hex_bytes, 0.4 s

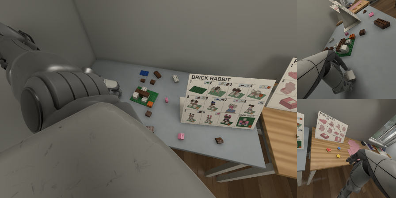R 658 412 -77, 0 100 0, 83 0 56, 104, tips 9 -10 133, 25 112 135, 7 113 135, -11 113 131. L -224 742 542, 0 100 0, -97 0 -24, 25, tips 14 -22 134, 16 -80 136, 7 -47 80, -11 -44 71. Base. Head 55 55. Camera 767, 0 82 57, 100 0 0

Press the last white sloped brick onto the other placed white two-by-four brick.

8008008008008008000008008008008008008008008008008008008008057FD817800800800C9A8047D27FF801833800800800800800800800800800800800800
